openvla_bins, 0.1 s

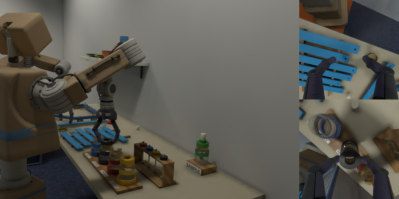R -193 181 1241, -4 98 17, 97 7 -21, 47, tips 0 -30 144, 0 34 146. L -487 118 1609, -4 98 18, -79 -14 59, 69, tips 0 43 146, 0 -43 147. Base. Camera 527, 4 -98 -18

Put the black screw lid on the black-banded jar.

128 128 128 126 172 136 66 128 128 128 128 128 128 128 128 128 128 128 128 140 128 128 128 128 128 128 128 128 128
